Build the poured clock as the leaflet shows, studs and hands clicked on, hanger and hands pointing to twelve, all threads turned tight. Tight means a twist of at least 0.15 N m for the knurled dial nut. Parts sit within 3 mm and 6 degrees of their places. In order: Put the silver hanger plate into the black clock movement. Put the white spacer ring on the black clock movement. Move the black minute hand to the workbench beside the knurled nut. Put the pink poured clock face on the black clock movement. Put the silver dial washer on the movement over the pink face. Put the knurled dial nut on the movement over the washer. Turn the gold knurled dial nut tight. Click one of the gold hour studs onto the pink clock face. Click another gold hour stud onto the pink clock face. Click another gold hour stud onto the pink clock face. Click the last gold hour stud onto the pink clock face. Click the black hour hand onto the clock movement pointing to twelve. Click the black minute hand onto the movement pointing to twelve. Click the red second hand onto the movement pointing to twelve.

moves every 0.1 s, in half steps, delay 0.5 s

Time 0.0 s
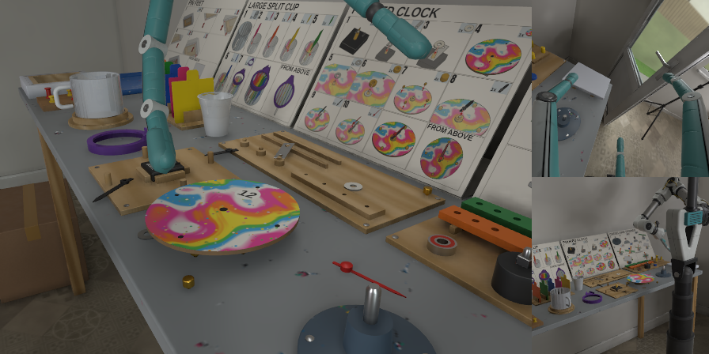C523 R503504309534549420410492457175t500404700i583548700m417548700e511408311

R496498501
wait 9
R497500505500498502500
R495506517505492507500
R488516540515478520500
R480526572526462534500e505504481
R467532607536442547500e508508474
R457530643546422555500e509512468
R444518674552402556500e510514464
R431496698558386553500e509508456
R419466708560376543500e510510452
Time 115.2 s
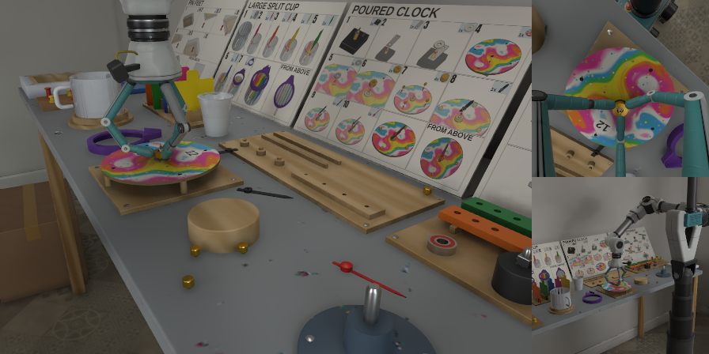C523 R460565417500600501437499578019t500484667i514508666m486508667e496437357

hold
hold
hold
hold
R498500500500496498500t500504498i494498497m507496497
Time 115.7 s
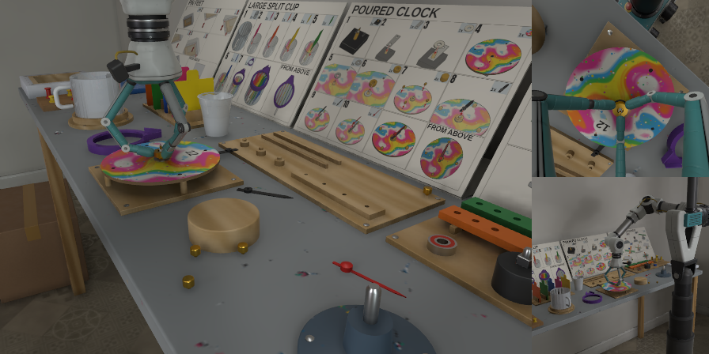C523 R460565417500600501437499577019t500484667i514508667m486508667e496437357

R498500502498492498500t500501499i498499499m502499499
R498500502498486498500t500499500i501500500m499500500
R498498502498474500500t500499500i501501500m499501500
R498498502500438500500t500498500i502501500m498501500
R498498500500400500500t500498500i502501500m498501500
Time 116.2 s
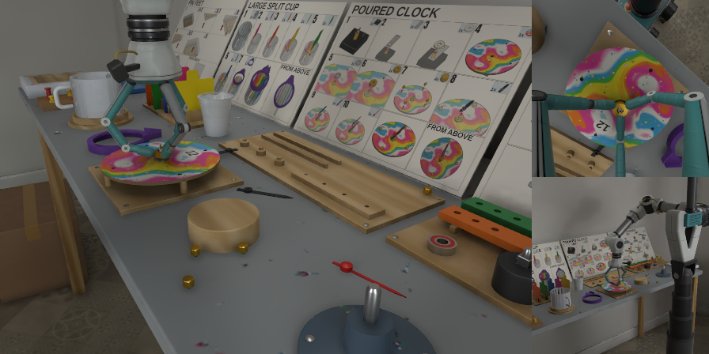C523 R460565417500600501437499578019t500484667i514508667m486508667e497437357

R498498500500370500500t500498500i502501500m498501500
R496498499500354500500
R496498501500348500500t500499500m499501500
R498498500500346500500
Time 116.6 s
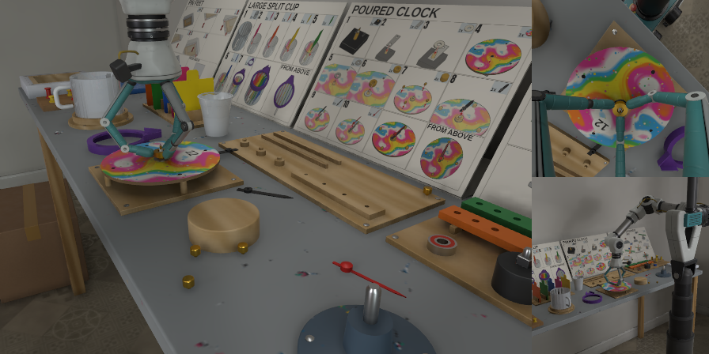C523 R460564417500600500427500569024t500482667i515510667m484509667e497438357

R498500500500344500500e507516493
R498500500500344500500
R498498500500344500500
R496498501500346500500
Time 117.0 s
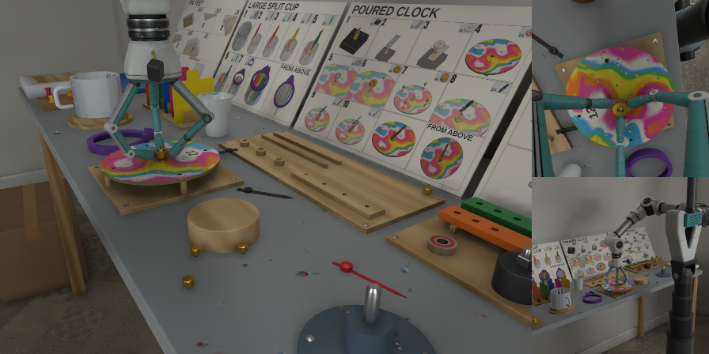C523 R460564417500600500400500504028t500480667i517510667m482510668e498441355

R496498501500346500500
R498498500500346500500
R498498500500344500500
R498498500500344500500
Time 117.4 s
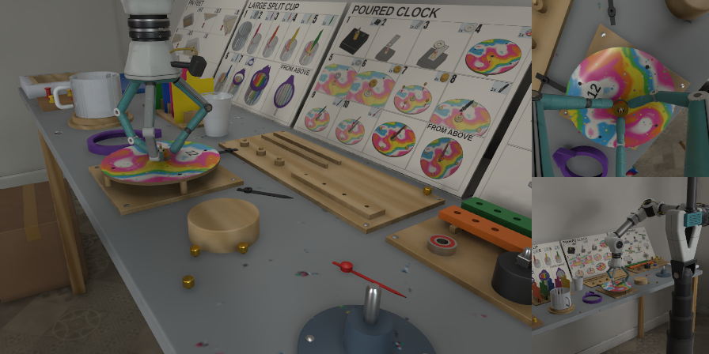C523 R461565417500600500422500438029t500480667i517510667m482511668e499443354

R498498500500344500500e503510495
R498498500502344500500
R496498501502346500500
R496500501500346500500
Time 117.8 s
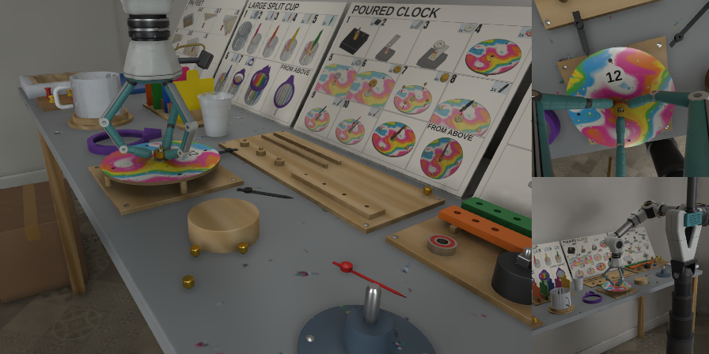C523 R460564417500600500502500400029t500480667i517510667m482511668e500446353

R498498500500346500500
R498498500500344500500
R498498500500344500500e503506495
R496498501500344500500
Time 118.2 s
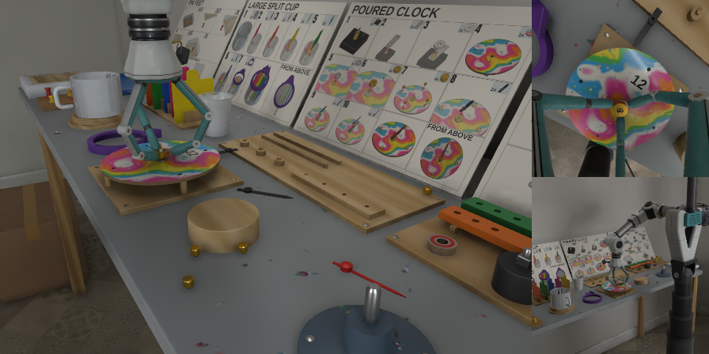C523 R460564417500600500574500433029t500480667i517510667m482511668e501447352

R498498500500346500500
R496498501500346500500
R498500500500346500500
R498500500500344500500
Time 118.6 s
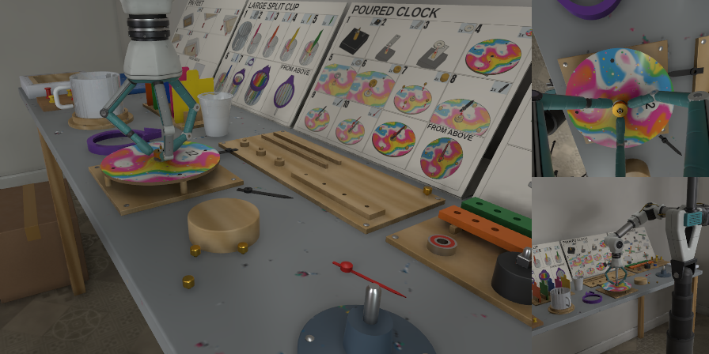C523 R460564417500600500600500498029t500480667i517510667m482511668e501449352

R498498500500344500500e502504498
R498498500500352500500
R498498500500390498500
R496498501500434498500
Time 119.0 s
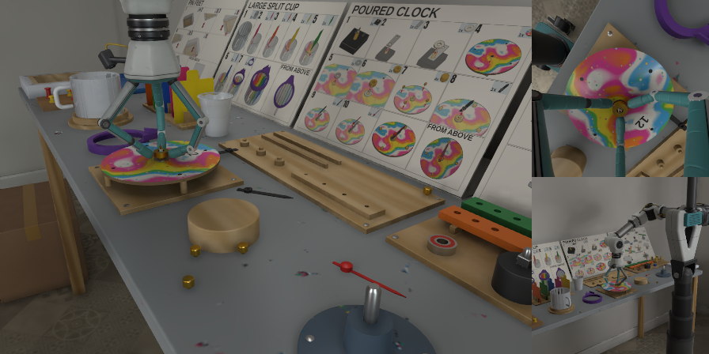C523 R460565417500600500562500578029t500480667i517510667m482511668e502450351

hold
hold
hold
R498498500
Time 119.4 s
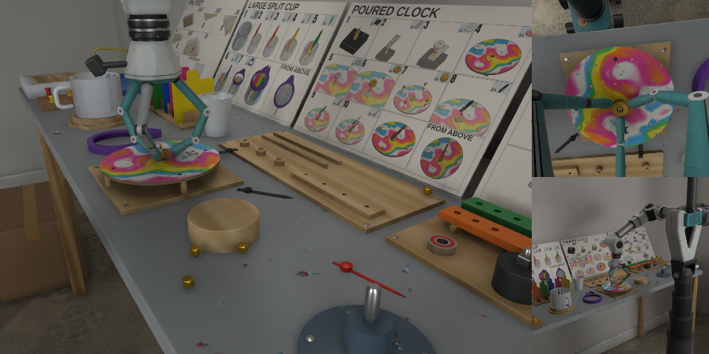C523 R460565417500600500490500600029t500480667i517510667m482511668e502450351

Rt500502501i498499501m502498500
Rt500504501i496497501m504497500
R498500500t500505500m504497500
Rt500501499i499499499m501499499
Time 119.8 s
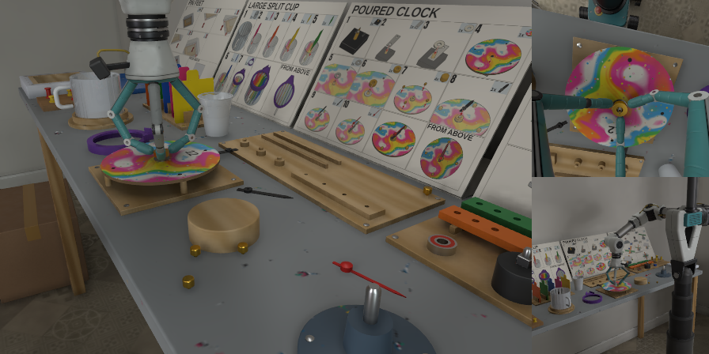C523 R460565417500600500478500597029t500480667i517510667m482511668e502450351

Rt500504497i496498497m505498497
Rt500507495i493496495m507496495
R498498500500504500500m507496496
R496498501500522500500i493496496m507496496
R496496501500546500500
R496498501500582500500
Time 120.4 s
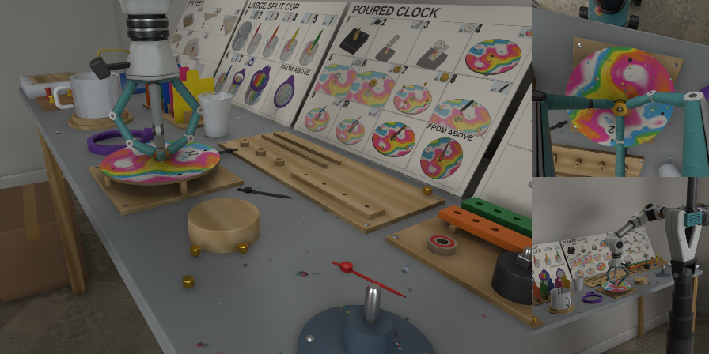C523 R460565417500600500478500597022t500483668i515508668m485508668e502450351

R496498501500614500500
R498498500500636500500e500494500
R498498500500648500500t500506497i492496496m508495496
R496498501500652500500t500507496i490495494m509494495
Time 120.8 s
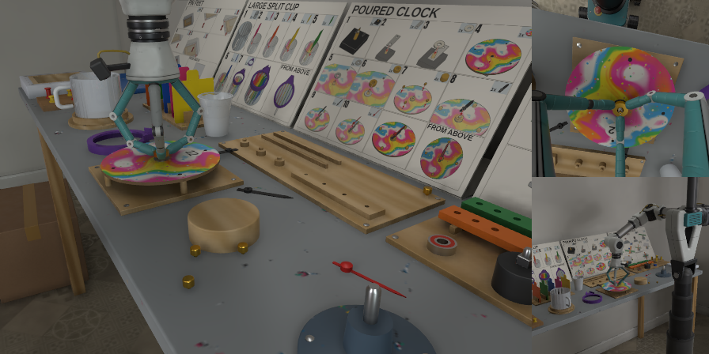C523 R461565417500600500483500598020t500484666i514508666m486508666e502451351

R496498503500652500500t500508496i489494494m510494495
R496498503500652500500t500509495m511493494e498494502
R498498502500652500500
R498498500500652498500
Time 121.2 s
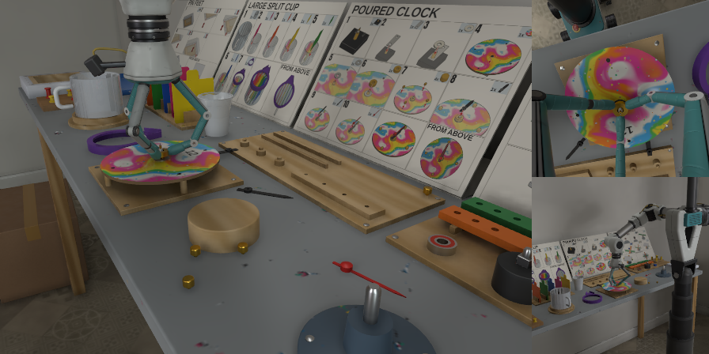C523 R460565417500600500539500592020t500484666i514508666m486508666e502450351

R496498501500654498500
R496498501500654500500e497490505
R496498503500654500500
R496498503500652500500
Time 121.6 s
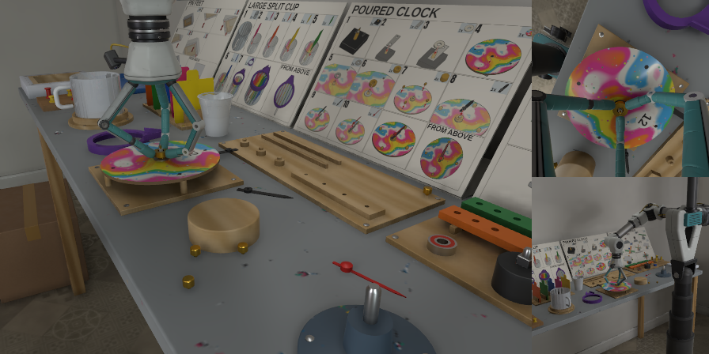C523 R460565417500600500593500536019t500484666i513508666m486508666e502449351

R498498502500652500500
R498498502500652500500t500508496
R498498500500654500500
R498498500500654498500e495488507
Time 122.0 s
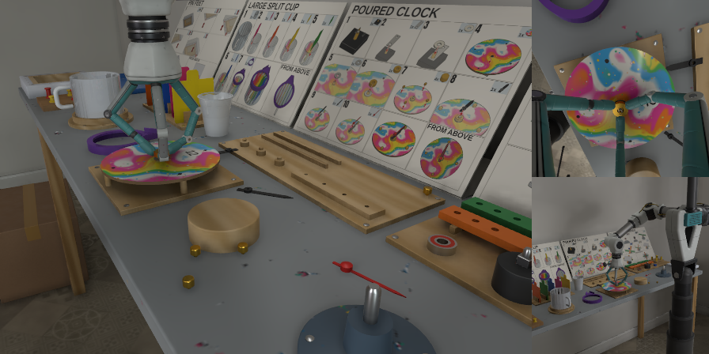C523 R460565417500600500591500458019t500484666i514508666m486508666e501448352

R498498500500654498500
R498498502500652498500
R498498500500652500500
R498498500500652500500e495484505
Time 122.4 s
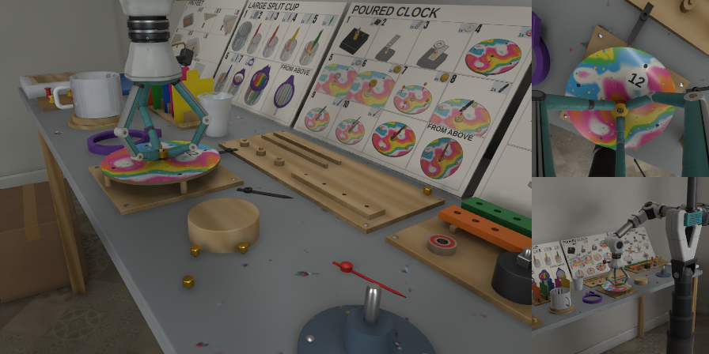C523 R460565417500600500533500406019t500484666i514508666m486508666e501447353

R498498500500654500500
R498498500500654500500
R498498500500654500500
R498498500500652500500
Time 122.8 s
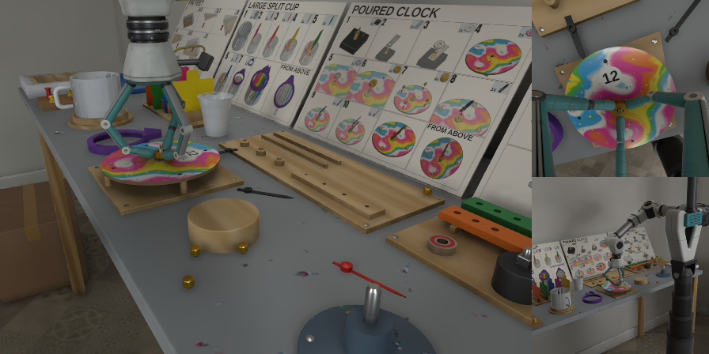C523 R460565417500600500455500411019t500484666i514508666m486508666e500445354

R498498500500652500500t500507497i488494493m510493494e491480510
R498498500500652500500
R498498500500646498500
R498498500500608500500
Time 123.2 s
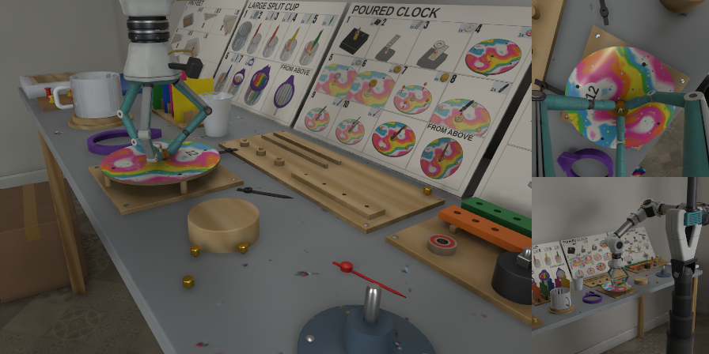C523 R460565417500600500404500471019t500484666i514508666m486508666e499442355

R498498500500566500500
hold
Rt500504498i493497496m506496496
hold
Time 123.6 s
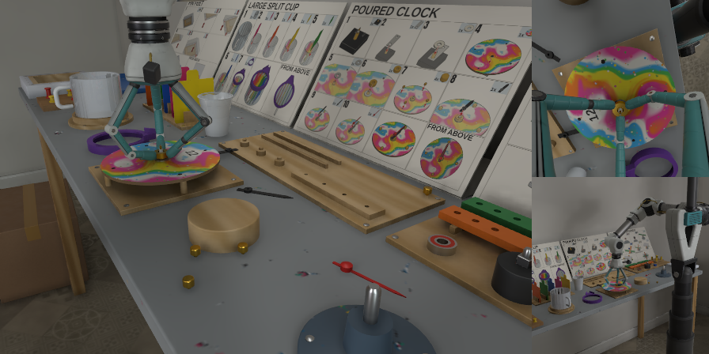C523 R460565417500600500413500549019t500484666i514508666m486508666e497439356

hold
R498496500500496500500t500504499i494498497m505497497
R498496500500492500500t500501499i498499499m502499499
R498496500500486498500t500499500i501500500m499500500
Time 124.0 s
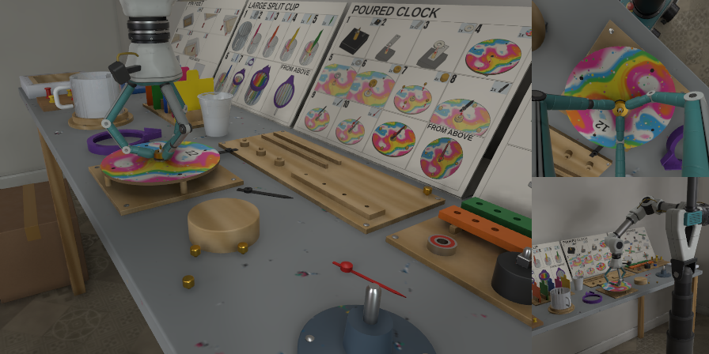C523 R460565417500600500437500577019t500484666i514508666m486508666e497438357

R498496500500474498500t500499500i501500500m499501500
R496498501500438500500t500498500i501501500m498501500
R496498501500400500500i501501500
R498498500498368500500
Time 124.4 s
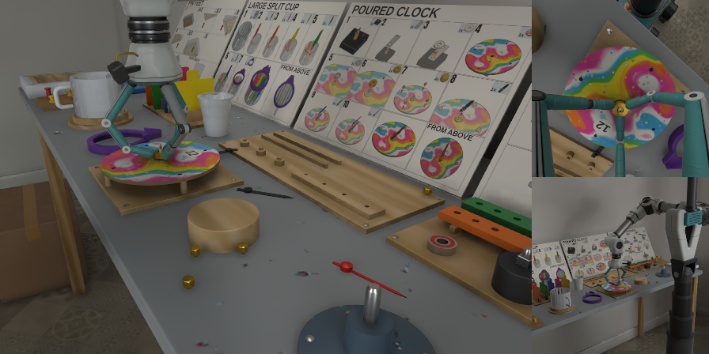C523 R460565417500600500436500577020t500483667i514508666m486508666e497438357

R498498500500354500500
R498498500500348500500
R498498500500346500500
R498500498500344500500i501500500m499501500e505516495
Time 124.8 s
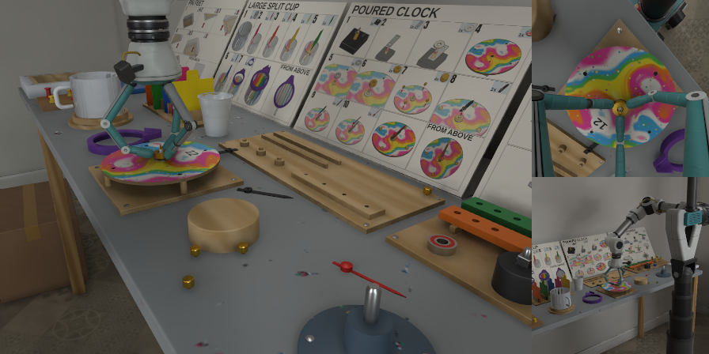C523 R460565417500600500419500558025t500481667i516509667m484509666e497439356

R496500501500344500500
R496498501500344500500i501500500
R496498501500344500500t500499500
R498498500500344500500t500499501m499500501
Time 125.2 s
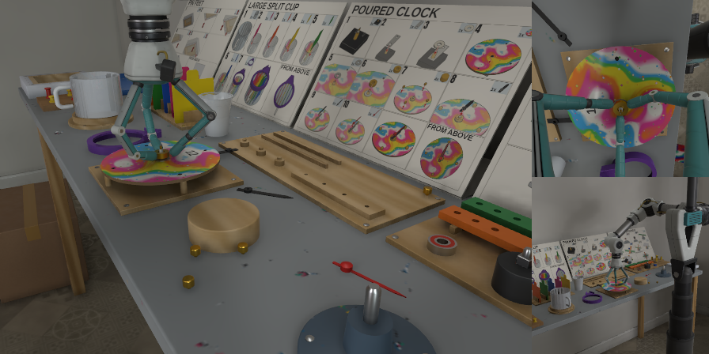C523 R461565417500600500401500484026t500481667i516510667m484509666e499442355

R498498500500346500500
R498498500500346500500e503508495
R498498500500346500500
R498498500500344500500i501501501m500501500
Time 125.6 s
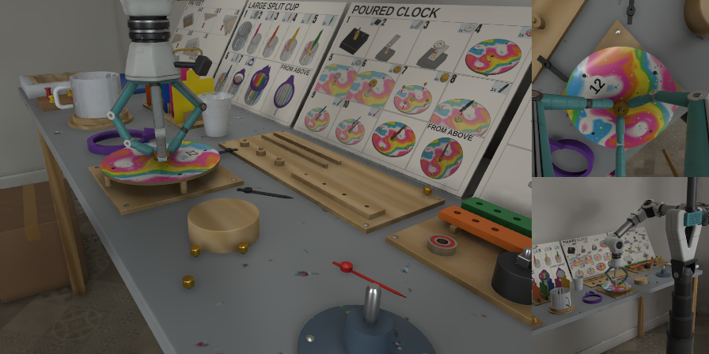C523 R460565417500600500444500417027t500480667i517510667m483510666e500444354

R496498501500344500500
R498498500500344500500
R498498500500344500500
R496498501500344500500e503508495
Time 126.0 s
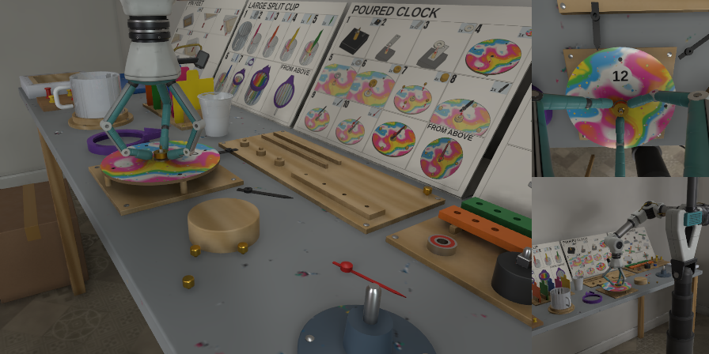C523 R461565417500600500522500402028t500480668i518510667m482510667e500446353

R496498501500344500500
R496498501500346500500
R498498500500346500500
R498498500500346500500e502506498
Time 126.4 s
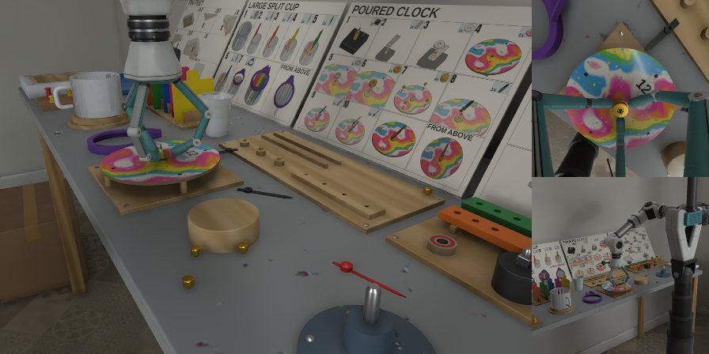C523 R461565417500600500586500449029t500480668i518511668m482511667e501448352

R498498500500344500500
R498498500500344500500
R498498500500344500500
R498500500498344500500
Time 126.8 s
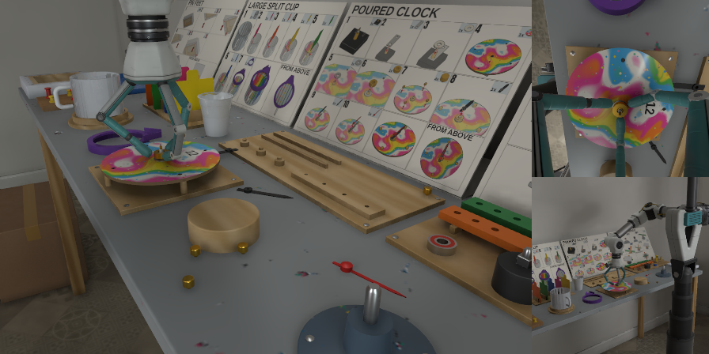C523 R460565417500600500596500528029t500480668i518511668m482511667e501449352

R498500500498352500500
R498500500500390500500
R496498501500434500500
Re500496500
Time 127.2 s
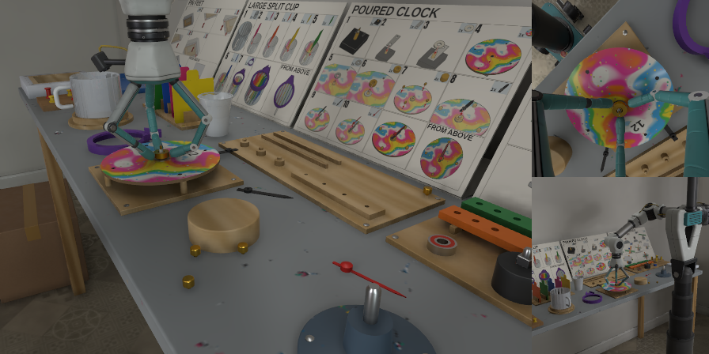C523 R460565417500600500554500584029t500480668i518511668m482511667e501449351

hold
hold
hold
Rt500503500i497498500m502498500
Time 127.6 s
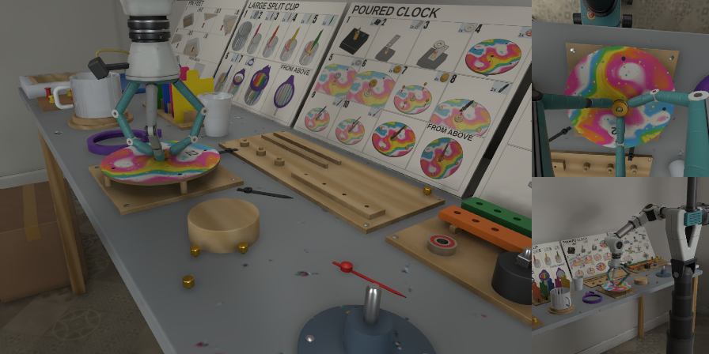C523 R461565417500600500482500598029t500480668i518511668m482511667e502451351

Rt500505500i495497500m504497500
R498500500t500505500
Rt500501499i499499499m501500499
Rt500504497i495497496m504498497
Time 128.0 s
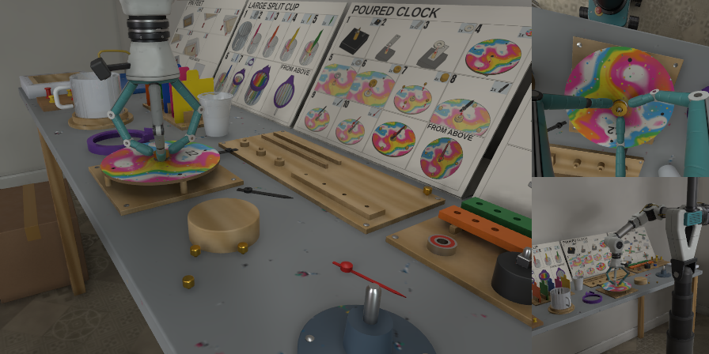C523 R460565417500600500477500597029t500480668i518511668m482511667e502450351

Rt500507495i491495494m508495495
R498498500500504500500t500509495i490494494m509494495
R498498500500522500500m509495495
R498498500500546500500
R498498500500584500500t500507497i492495496m507495497
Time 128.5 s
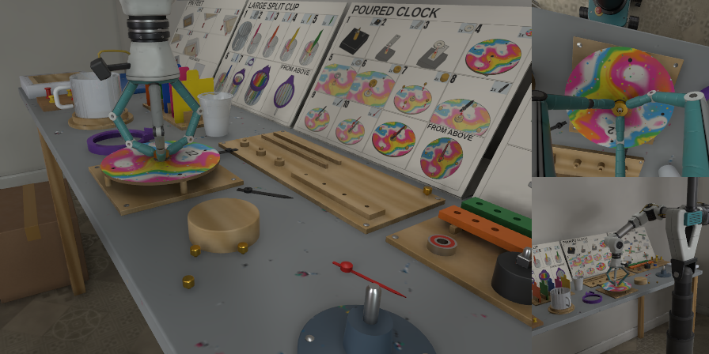C523 R460565417500600500477500597022t500483668i515509668m485509667e502450351

R498498500500614500500t500506497i493496496m506495497
R498498500500636500500e500494500
R496498501500646500500
R496498501500652500500t500507496i492496495
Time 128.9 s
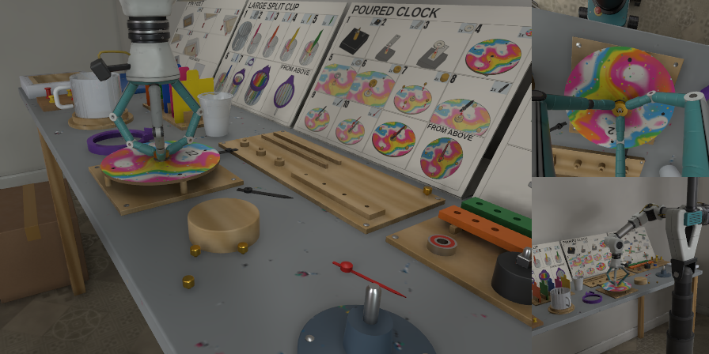C523 R460565417500600500482500598020t500484666i514508666m486509666e502450351

R496498501500654500500t500508496i491495495m508494496
R496498501500654500500t500509495i490494494m509493494
R496498501500654500500e498494502
R496498501500652500500
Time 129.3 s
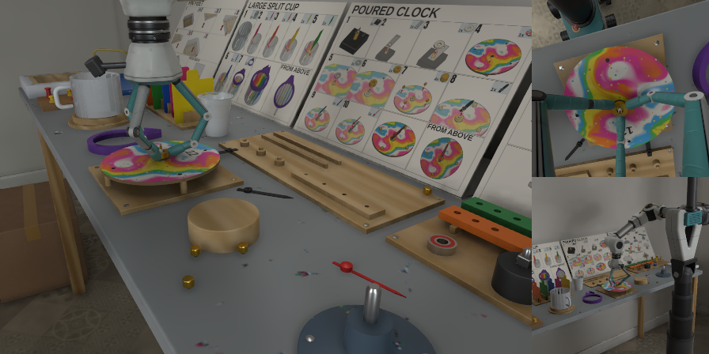C523 R461565417500600500539500592020t500484666i514508666m486509666e502450351

R496498501500652498500
R496498501500652500500
R496498501500654500500e498492502
R496498501500654500500
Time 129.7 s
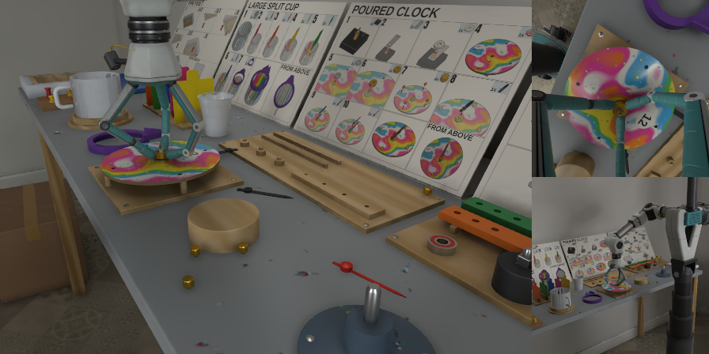C523 R460565417500600500593500536019t500484666i514508666m486508666e501449351

R496498503500654500500
R496498503500654500500
R498498502500654500500e497488505
R498498502500652498500
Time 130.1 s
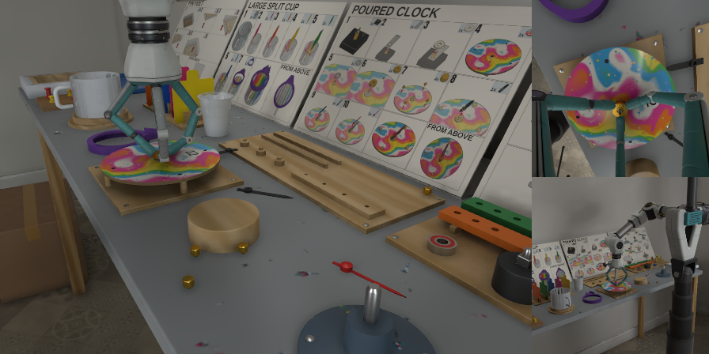C523 R460565417500600500591500458019t500484666i514508666m486509666e501448352

R496498503500652498500
R496498503500652498500
R498498502500654500500
R498498502500654500500
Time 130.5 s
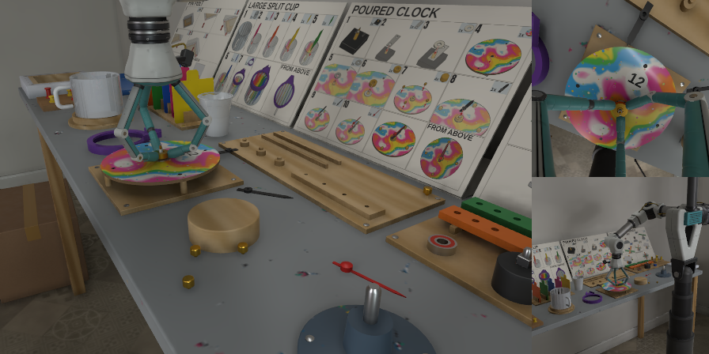C523 R460565417500600500532500405020t500485666i514509666m486509666e501447353

R498498502500654500500
R498498502500654500500e495488507
R498498502500654500500
R498498502500654500500
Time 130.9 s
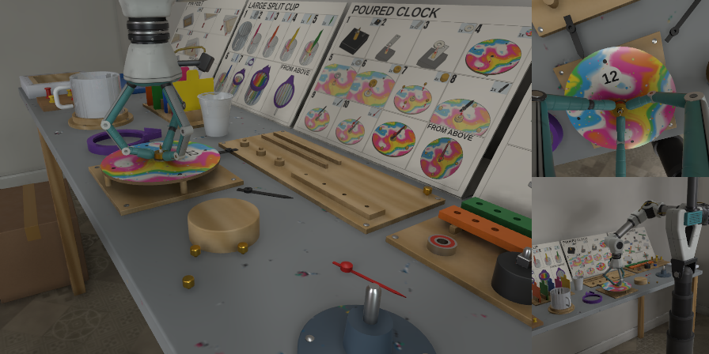C523 R460565417500600500464500407020t500485666i514508666m486509666e500445354

R498498502500654498500i489493494m509492495
R498498500500652498500
R498498500500646498500
R498498500500608500500
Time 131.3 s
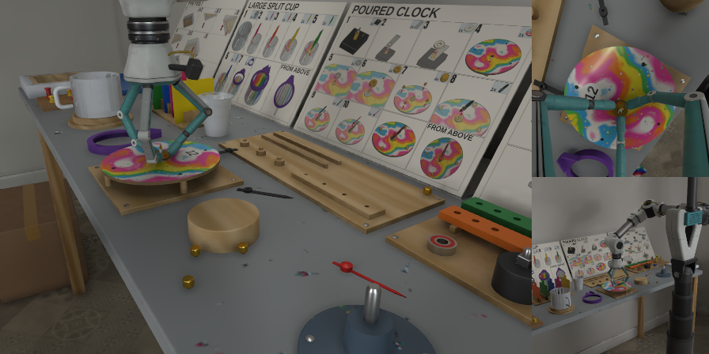C523 R460566417500600500404500472019t500484666i514508666m486509666e499443355

R500498500500564500500
hold
hold
hold
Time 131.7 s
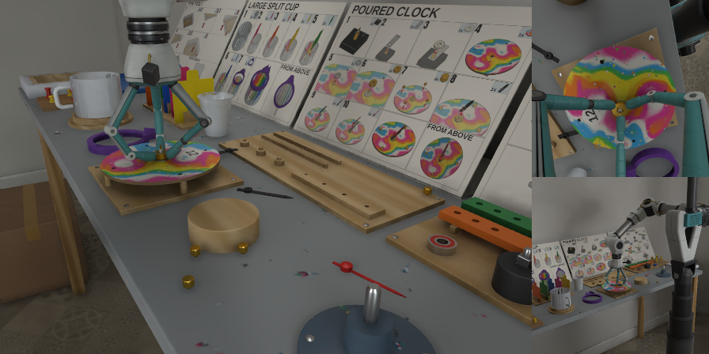C523 R460565417500600500413500549019t500484666i514508666m486508666e498440356

hold
R498498500500498500500t500506497i492495496m507494496
R498498500500494500500t500502499i497498499m503498499
R498496500500486500500t500499500i501500500m499500500
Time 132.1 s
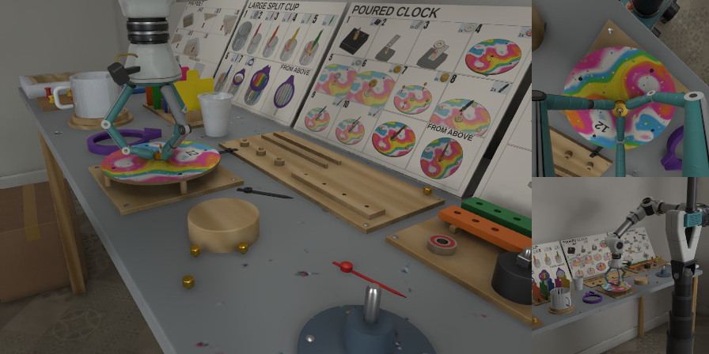C523 R460565417500600500436500577019t500484666i514508666m486508666e497440356

R498496500498474500500t500499500i501501500m499501500
R498496500498438500500t500498500i501501500m498501500
R498498500498400500500i501500500m498501500
R498498500500370500500
R498500500500354500500
